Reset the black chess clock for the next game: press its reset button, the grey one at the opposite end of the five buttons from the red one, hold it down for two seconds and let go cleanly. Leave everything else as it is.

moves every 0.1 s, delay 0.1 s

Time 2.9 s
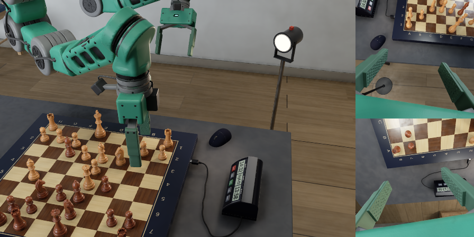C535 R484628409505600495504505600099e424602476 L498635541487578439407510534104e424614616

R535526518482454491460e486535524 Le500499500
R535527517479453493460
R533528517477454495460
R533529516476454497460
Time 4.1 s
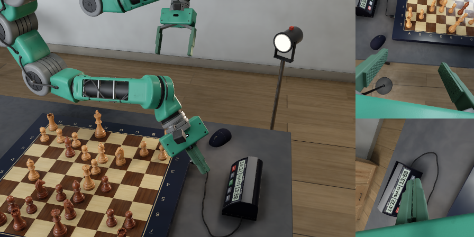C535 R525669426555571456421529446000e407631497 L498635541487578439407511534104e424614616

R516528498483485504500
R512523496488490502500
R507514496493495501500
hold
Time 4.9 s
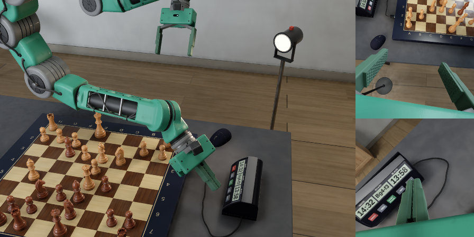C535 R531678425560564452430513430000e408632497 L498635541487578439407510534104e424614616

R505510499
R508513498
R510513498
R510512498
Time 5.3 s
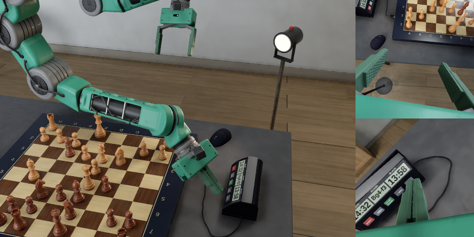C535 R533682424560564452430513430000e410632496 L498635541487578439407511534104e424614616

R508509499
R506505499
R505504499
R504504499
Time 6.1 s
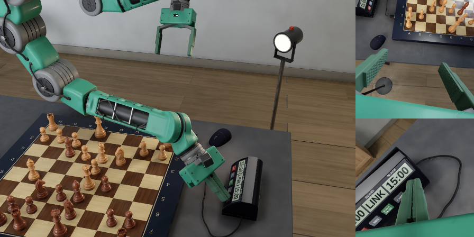C535 R537687424560564452430513430000e415633494 L498635541487578439407510534104e424614616

hold
hold
hold
hold
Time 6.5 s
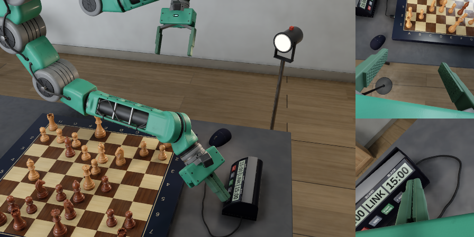C535 R537687424560564452430513430000e415633494 L498635541487578439407510534104e424614616

hold
hold
hold
hold
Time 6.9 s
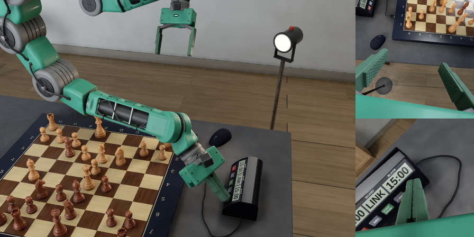C535 R537687424560564452430513430000e415633494 L498635541487578439407510534104e424614616

hold
hold
hold
hold
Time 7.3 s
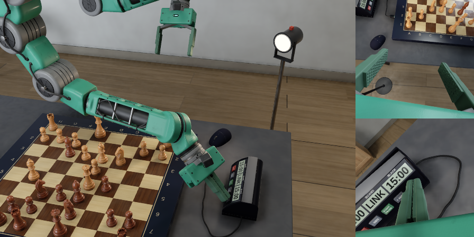C535 R537687424560564452430513430000e415633494 L498635541487578439407510534104e424614616

hold
hold
hold
hold
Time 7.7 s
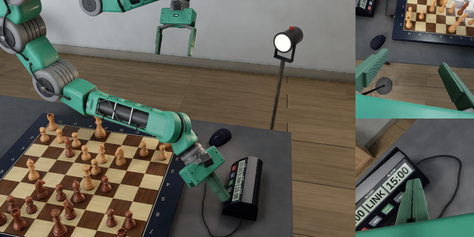C535 R537687424560564452430513430000e415633494 L498635541487578439407510534104e424614616

hold
hold
R495495501
R488487503500500500540
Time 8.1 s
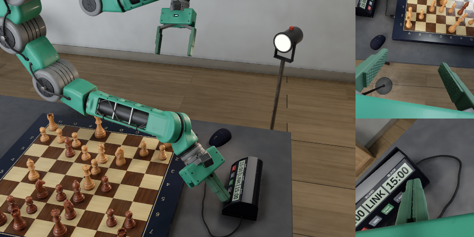C535 R537687424560564452430513430000e415633494 L498635541487578439407510534104e424614616

R479473505500500500540
R474463506500500500540
R474454505500500500540
R477453505500500500540
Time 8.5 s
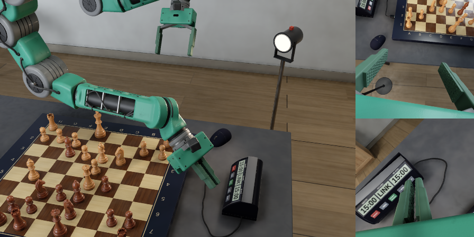C535 R528674426560564452430513430010e407632497 L498635541486578439407510534104e424614616

R481454504500500500540
R484460503500500500540
R489468502500500500540
R492477502500500500540
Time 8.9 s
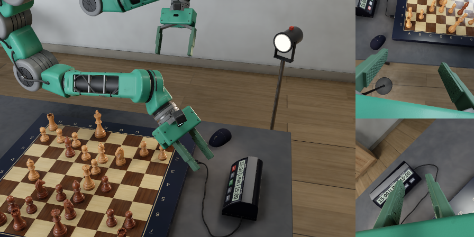C535 R520656428561564452430513430045e399629501 L498635541486578439407510534104e424614616

R496487501500500500540
R499496500500500500540
R500500500500500500536
hold
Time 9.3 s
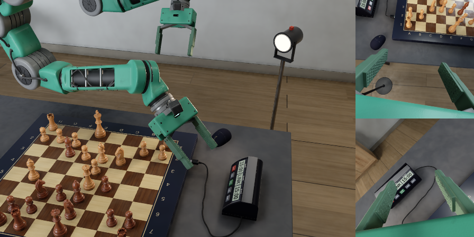C535 R519651428561564452430513430081e398628502 L498635541487578439407510534104e424614616

hold
hold
hold
hold
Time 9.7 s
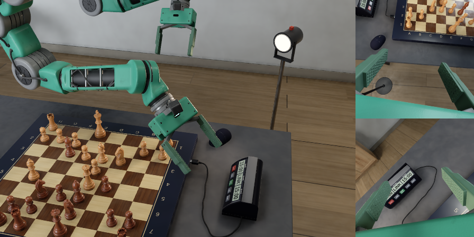C535 R519651428561564452430514430104e398628502 L498635541487578439407510534104e424614616

hold
hold
hold
hold
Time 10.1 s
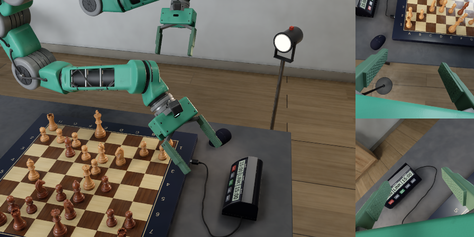C535 R519651428561564452430514430104e398628502 L498635541487578439407511534104e424614616

hold
hold
hold
hold
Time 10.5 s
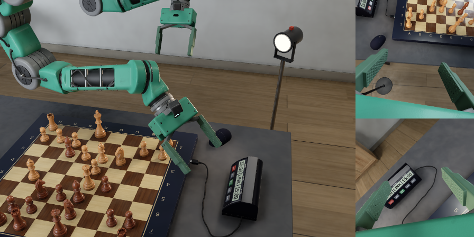C535 R519651428561564452430514430104e398628502 L498635541487578439407510534104e424614616

done
